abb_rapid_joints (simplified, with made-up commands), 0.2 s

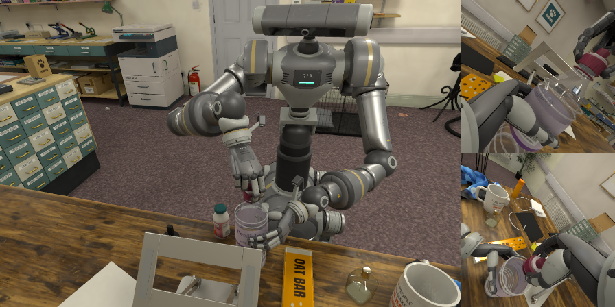R joints 77 42 -46 105 -120 83 -160, 647 -152 250, 0 0 -100, 88 47 0, 29, tips 13 18 104, 20 59 105, 5 60 105, -8 36 47, -19 35 43. L joints 51 13 -56 85 13 -13 109, 650 -150 133, 10 -99 -14, -100 -10 0, 74, tips 13 8 104, 18 -79 106, 4 -78 105, -10 -79 102, -23 -76 91. Torso joints 216. Camera 1120 -116 650, -84 -15 -53, -15 99 -4
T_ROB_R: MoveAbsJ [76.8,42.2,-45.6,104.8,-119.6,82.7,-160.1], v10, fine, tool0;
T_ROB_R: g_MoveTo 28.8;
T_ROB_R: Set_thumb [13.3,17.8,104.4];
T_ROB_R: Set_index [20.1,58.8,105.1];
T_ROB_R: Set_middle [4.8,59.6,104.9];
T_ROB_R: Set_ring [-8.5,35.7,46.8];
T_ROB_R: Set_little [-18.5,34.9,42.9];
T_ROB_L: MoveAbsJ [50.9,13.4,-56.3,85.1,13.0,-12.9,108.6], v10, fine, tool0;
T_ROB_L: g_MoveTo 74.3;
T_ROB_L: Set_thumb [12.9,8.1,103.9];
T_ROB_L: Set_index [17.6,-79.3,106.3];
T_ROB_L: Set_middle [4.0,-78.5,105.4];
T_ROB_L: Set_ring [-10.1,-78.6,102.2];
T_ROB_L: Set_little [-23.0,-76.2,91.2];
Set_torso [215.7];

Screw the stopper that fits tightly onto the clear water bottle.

T_ROB_R: MoveAbsJ [76.6,42.1,-46.0,105.8,-122.2,83.5,-155.8], v20, fine, tool0;
T_ROB_R: g_MoveTo 13.2;
T_ROB_R: Set_thumb [15.7,42.0,96.9];
T_ROB_R: Set_index [18.4,47.3,102.1];
T_ROB_R: Set_middle [4.7,48.4,101.0];
T_ROB_R: Set_ring [-9.0,36.2,46.8];
T_ROB_R: Set_little [-18.0,34.5,42.9];
T_ROB_L: MoveAbsJ [50.9,13.3,-56.2,84.9,12.9,-12.7,108.5], v10, fine, tool0;
T_ROB_L: g_MoveTo 59.3;
T_ROB_L: Set_thumb [9.7,-1.6,105.9];
T_ROB_L: Set_index [17.5,-77.1,106.6];
T_ROB_L: Set_middle [4.4,-71.3,105.3];
T_ROB_L: Set_ring [-9.5,-75.3,102.5];
T_ROB_L: Set_little [-23.0,-76.1,91.9];
